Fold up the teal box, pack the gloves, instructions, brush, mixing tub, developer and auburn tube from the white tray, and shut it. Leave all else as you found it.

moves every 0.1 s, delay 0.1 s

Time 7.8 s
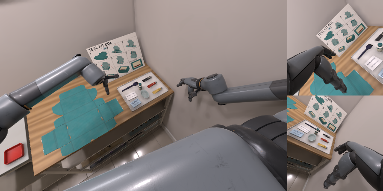C557 R564646352501600501464500593096t517487622i529606624m506607625r482607621e618538281 L446639359500600500535500406096t517513622i529394624m506393625r482393621e397574268

hold
B500500502
B499500508
B499500518
B498500528
R498499500 L498500499 B497500535
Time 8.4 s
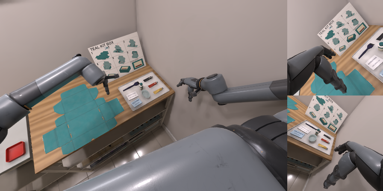C557 R564646351500600500464500593096t517487622i529606624m506607625r482607621e618538280 L445639359500600500535500406096t517513622i529394624m506393625r482393621e396574268

B497500542
B496500549
L499500500 B496500556
B495500561
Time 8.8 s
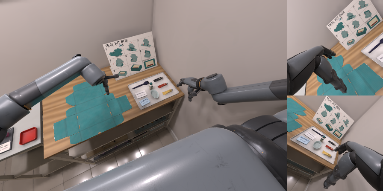C557 R564646352501600500464500593096t517487622i529606624m506607625r482607621e618538281 L445639359500600500535499406096t517513622i529394624m506393625r482393621e397573268

R499500500 L499499499 B495500567
B494500571
B494500576
B494500579
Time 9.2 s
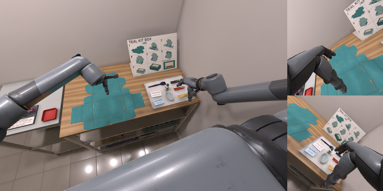C557 R564646352501600500464500593096t517487622i529606624m506607625r482607621e618538281 L445639359500600500535499406096t517513622i529394624m506393625r482393621e396573268

B494499582
B494499583
B493499583
B493499582
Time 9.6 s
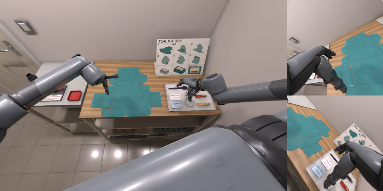C557 R564646352501600500464500593096t517487622i529606624m506607625r482607621e618538281 L445639359501600500535499406096t517513622i529394624m506393625r482393621e396573268

L500500499 B494499581
B494499579
B494499576
B494500571
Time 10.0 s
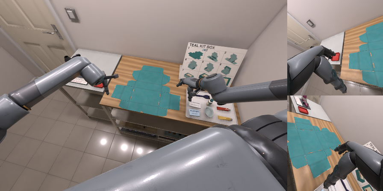C557 R564646352501600500464500593096t517487622i529606624m506607625r482607621e618538281 L445639359501600500535499406096t517513622i529394623m506393625r482393621e396573268

B495500566
B495500560
B496500555
B496500548
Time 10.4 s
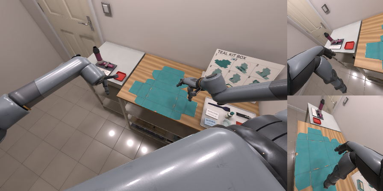C557 R564646352501600500464500593096t517487622i529606623m506607625r482607621e618538281 L445639359501600500535499406096t517513622i529394624m506393625r482393621e396573268

B497500541
R501500500 L501500501 B498500533
B498500525
R501500500 B498500517
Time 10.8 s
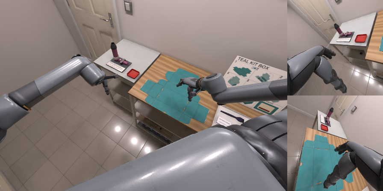C557 R564646352501600500464500593096t517487622i529606623m506607625r482607621e618538281 L445639359501600500535500406096t517513622i529394624m506393625r482393621e397574268

R502500499 L502499500 B499500508
B505500501
B518500499
B533500499
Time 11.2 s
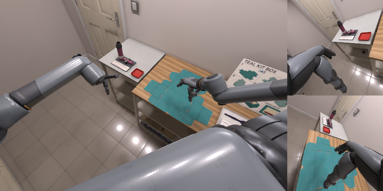C557 R564645352501600501464500593096t517487622i529606623m506607625r482607621e618538281 L446639360501600500535500406096t517513622i529394624m506393625r482393621e396574269

B544500500
B548500500
B545500500
B536500500
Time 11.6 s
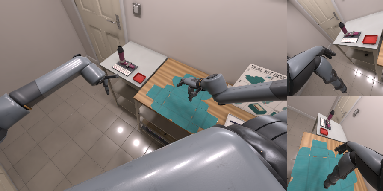C557 R564646351501600501464500593096t517487622i529606623m506607625r482607621e618538280 L446639359500600500535500406096t517513622i529394624m506393625r482393621e397573268

B522500500
B507500498
B500500492
B500500482
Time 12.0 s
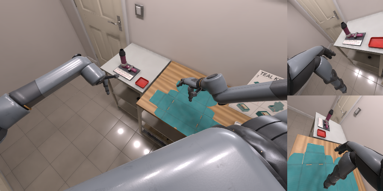C557 R565646350501600500464501593096t517487622i529606623m506607625r482607621e619537278 L446640358501600499535499406096t517513622i529394623m506393625r482393621e398573265

B502500471
L500503505 B504500461
R500503506 B506500453
B507499446
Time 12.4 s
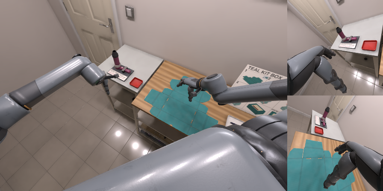C556 R564645352501600501464499593096t517487622i529606623m506607625r482607621e618538282 L446639360501600500535500406096t517513622i529394623m506393625r482393621e397574269

L502498499 B507499439
R502498496 L503497497 B507499433
B508499428
B508499425
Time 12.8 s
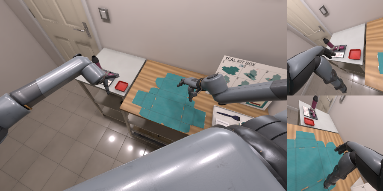C557 R565646351501600500464500593096t517487622i529606623m506607625r482607621e618537281 L446639360501600500535499406096t517513622i529394623m506393625r482393621e397573268

B508499422
R500501501 B509499420
B509499420
B509499421
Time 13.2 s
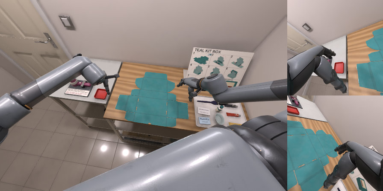C557 R565646351501600500464500593096t517487622i529606623m506607625r482607621e619537280 L446639360501600500535499406096t517513622i529394623m506393625r482393621e397573268

B508499424
B508499428
B507499432
B507499438
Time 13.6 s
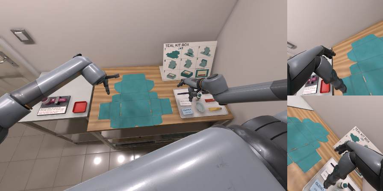C557 R565646351500600500464500593096t517487622i529606623m506607625r482607621e618537280 L446639360500600500535499406096t517513622i529394623m506393625r482393621e397573268

R499499500 B506499444
B505499453
B504499460
R499500499 L499500499 B503499469
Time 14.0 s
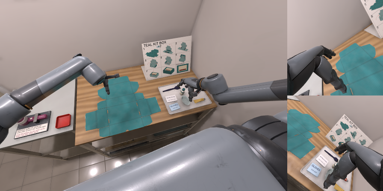C557 R565646351500600500464500593096t517487622i529606623m506607625r482607621e618537280 L446639360500600500535499406096t517513622i529394623m506393625r482393621e397573268

B502499479
R498499500 L498500499 B501499489
L498500499
L498500499
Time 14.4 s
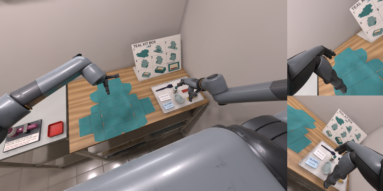C557 R564646351500600500464500593096t517487622i529606623m506607625r482607621e618538280 L446639360500600500535500406096t517513622i529394623m506393625r482393621e397573268

hold
hold
R500500500
hold
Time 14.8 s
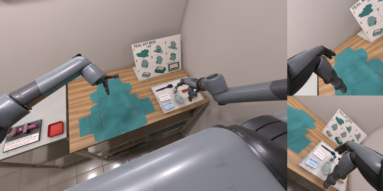C557 R564646352501600500464500593096t517487622i529606623m506607625r482607621e618538281 L446639359501600500535500406096t517513622i529394623m506393625r482393621e397573268

hold
hold
R500502500 L500502500 B500500500
R500508500e500508500 L500508500e500508500
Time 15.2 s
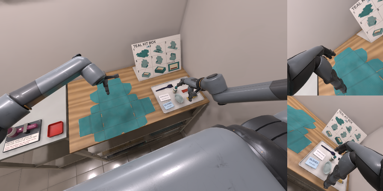C557 R564646352501600500464500593096t517487622i529606623m506607625r482607621e618538281 L446639359501600500535500406096t517513622i529394623m506393625r482393621e397573268

R500514500e499514500 L500515500e500516500
R499517500e499517501 L500517500e499518500
R499514500e500514501 L500513500e499514500
R500506501e500507500
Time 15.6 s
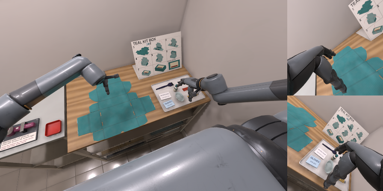C557 R564646351501600500464500593096t517487622i529606623m506607625r482607621e618537280 L446639359500600500535499406096t517513622i529394623m506393625r482393621e397573268

R500501500e501501499
hold
hold
L500501500
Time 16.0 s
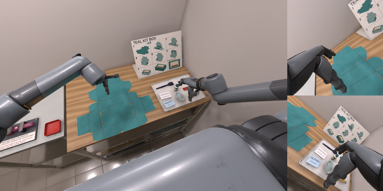C557 R564645352501600501464500593096t517487622i529606623m506607625r482607621e618538281 L446639359500600500535500406096t517513622i529394623m506393625r482393621e397573268

hold
R500500500 Lt517491502i501493497m500497500
Lt548462497i502482491m500484497r499493497
Lt559432480i503470480m500468489r498480491
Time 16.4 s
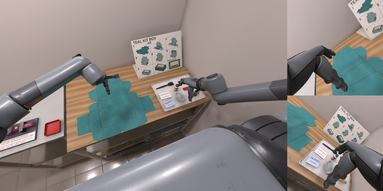C557 R564646352501600500464500593096t517487622i529606623m506607625r482607621e618538280 L446639359500600500535499406096t527508624i529391622m506391625r482393621e397573268

Lt538413460i503472478m500468485r497475487
Lt497418455m500472481r497474482
Lt479448470i501494494r498485489
Li500496495m500491492r499490491
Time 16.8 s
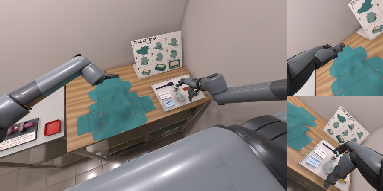C557 R564645352501600500464500593096t517487622i529606623m506607625r482607621e618538281 L446639359500600500535500406038t576411581i533360600m506352607r479363605e397573268

Lt488492497r499495494
Lr500497496
Rt517509502i501507497m500503500r500501500 Lt499499499i500499499
Rt548538497i502518491m500516497r499508497
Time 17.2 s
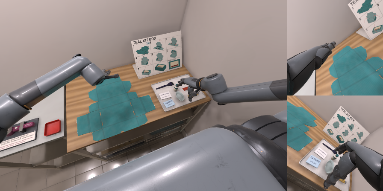C557 R564645352501600500464500593096t517487622i529606623m506607625r482607621e618538281 L446639359501600500535500406029t559397574i533357596m506347601r478356597e397573268

Rt559568480i503530480m500531489r498520491
Rt538587460i503528478m500532485r497525486 Lt499500500
Rt497582455m500528481r497526482
Rt479552470i501506494m500515488 Lt498500500
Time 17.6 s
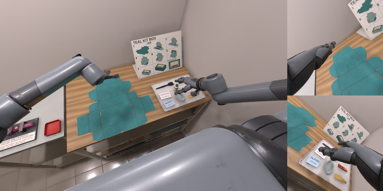C557 R564645352501600500464500593057t583565595i533637603m506640613r480630610e618538280 L446639359500600500535500406029t559397574i533357596m506347602r478356597e397573268

Ri500504495m500509492r499509491
Rt489507497r500504495
Rt495503499
Ri500501499r500502498 L502501499500500498500t500499500
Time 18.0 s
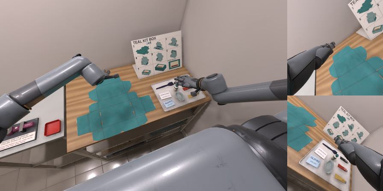C557 R564645352501600500464500593029t560602574i533642597m506653602r478643598e618538281 L446639359500600500535500406029t557397574i533357596m506347602r478356597e397573268

Rm500500499 L508502497500499494500
Rt500500499 L517503494499497488500
Rt501500500m500500499 L526504491498495481500e500508495
Rt499500500 L534504488498492475500t501500500e499510492
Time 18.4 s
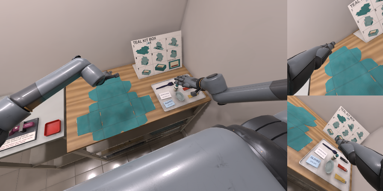C557 R564645352501600500464500593028t559603574i533643596m506653601r478644597e618538280 L451640358514599499538493408028t558396574i533357596m506347602r478356597e397575267

L540500487497490470500e499514489
Rm500500501 L545494486496487463500t501501500e499518486
L545486486494483458500e499519483
L543476488491480453500t498499501e500521481
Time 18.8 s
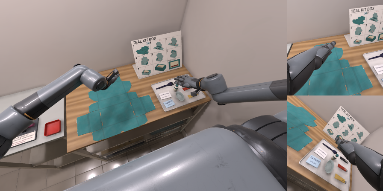C557 R564646352501600500464500593028t558603574i533643596m506653601r478644597e618538280 L471638352560580500544468416030t561398573i533357596m506347602r478356597e396581263

L537467493489476449500t498499500e500522478
L527459498486473445500t498499500e501523476
L511453504483470443500t499500500e502523473
L493451510480468440500e504524470
